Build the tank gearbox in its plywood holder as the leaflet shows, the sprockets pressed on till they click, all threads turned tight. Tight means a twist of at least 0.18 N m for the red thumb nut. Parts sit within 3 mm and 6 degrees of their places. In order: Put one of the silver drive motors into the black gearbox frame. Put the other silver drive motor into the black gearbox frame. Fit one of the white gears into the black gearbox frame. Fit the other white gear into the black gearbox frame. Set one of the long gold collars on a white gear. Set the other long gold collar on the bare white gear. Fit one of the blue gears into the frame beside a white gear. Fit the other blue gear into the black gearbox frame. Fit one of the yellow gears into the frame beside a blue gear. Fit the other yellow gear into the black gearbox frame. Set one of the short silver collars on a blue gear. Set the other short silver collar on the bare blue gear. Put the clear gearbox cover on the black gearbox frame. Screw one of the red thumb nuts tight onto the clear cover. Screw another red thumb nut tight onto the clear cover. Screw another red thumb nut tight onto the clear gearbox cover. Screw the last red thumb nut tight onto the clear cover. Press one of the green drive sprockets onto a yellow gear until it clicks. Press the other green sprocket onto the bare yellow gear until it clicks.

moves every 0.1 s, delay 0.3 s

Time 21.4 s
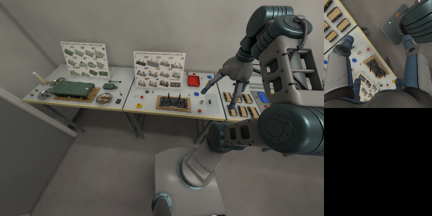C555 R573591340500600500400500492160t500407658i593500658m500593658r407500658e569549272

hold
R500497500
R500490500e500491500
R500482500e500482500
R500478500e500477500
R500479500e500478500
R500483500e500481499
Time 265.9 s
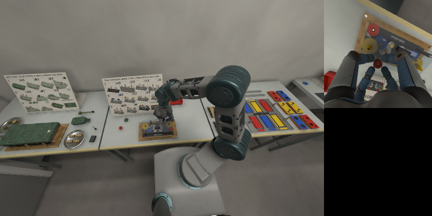C555 R503664342500600500400500507032t500475657i525500657m500526657r474500657e548555307

R500499499501438500500
R499500500501438500500
R500500500500438499500t500501500i497500499m500498500r502500500
R501500500500439499500t500504499i492500497m500493498r506500498
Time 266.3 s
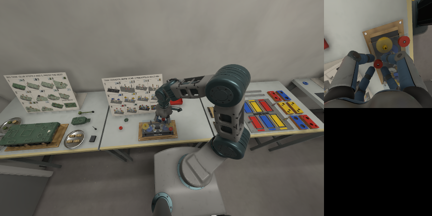C555 R503664342500600500432500426032t500475657i525500657m500526657r474500657e548554308

R500500500500439500500t500504500i495500500m500496500r504500500e500500500
R500500500500438500500t500504501m500496501r503500501
R500500500500465500500t500503501i503500501m500498501r502500501
R499500501500512500500t500504501m500496501r503500501
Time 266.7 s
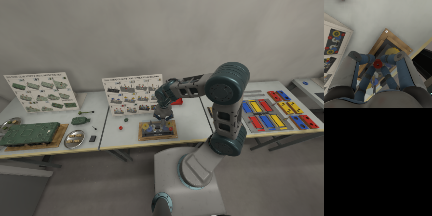C555 R503664342500600500514500401025t500478657i521500656m500522656r478500656e547553308

R500500500500548500500t500499500m500495500r505500500
R500500500501561500500m500500499r505500500
R500500500500563500500t500504498i495500499m500495498r504500498e502504496
R500500500500563500500t500509497i490500497m500491495r508500495
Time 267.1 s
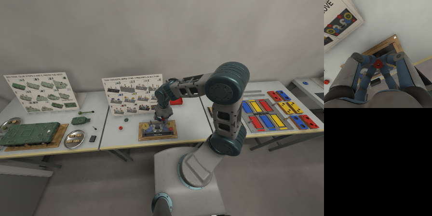C555 R503664342500600500514500401022t500480658i523500657m500521658r480500658e547553309

R502500500500562500500t500511495i487500494m500486493r512500493
R501500500500562500500t500510496i489500495
R501500500500562500500t500509496
R500499500500562500500
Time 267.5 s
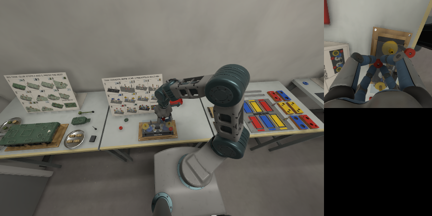C555 R503664342500600500431500428020t500481658i521500657m500520657r481500657e548555308

R500499500500563500500
R500499500500563501500e502504496
R500499500500562501500
R500499499500562500500
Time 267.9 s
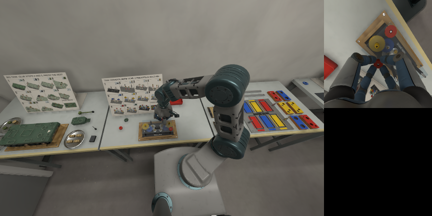C555 R503664342501600500400501497020t500481657i521500657m500519657r482500657e548555307

R499500500500562500500
R499500500500562500500
R500499500500562501500e502504496
R500499500500562501500
